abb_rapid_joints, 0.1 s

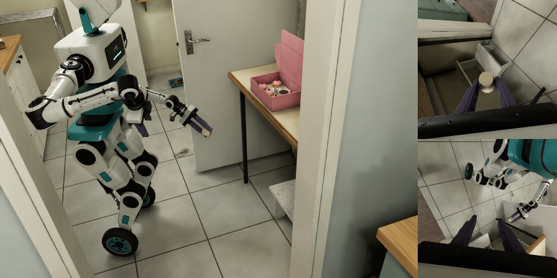R joints 78 85 -65 97 121 -100 18, 365 -378 1013, -9 49 -87, 2 87 49, 58. L joints -9 12 -17 93 8 -29 87, 493 153 638, 75 -23 -62, -57 26 -78, 43. Torso joints 346. Base. Camera 802 -1443 1679, -16 82 -56, 99 13 -9
T_ROB_R: MoveAbsJ [78.0,84.6,-65.1,97.1,121.1,-100.2,18.2], vmax, fine, tool0;
T_ROB_R: g_MoveTo 58.1;
T_ROB_L: MoveAbsJ [-9.2,12.1,-17.3,93.0,7.8,-29.0,86.7], vmax, fine, tool0;
T_ROB_L: g_MoveTo 43.5;
Set_torso [346.2];
Set_base [0.0,0.0,0.0];

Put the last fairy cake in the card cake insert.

T_ROB_R: MoveAbsJ [78.8,80.1,-64.2,93.3,123.9,-100.8,20.1], vmax, fine, tool0;
T_ROB_L: MoveAbsJ [-6.2,14.8,-21.6,96.5,8.5,-28.8,85.8], vmax, fine, tool0;
T_ROB_L: g_MoveTo 42.4;
Set_base [0.2,0.0,0.0];
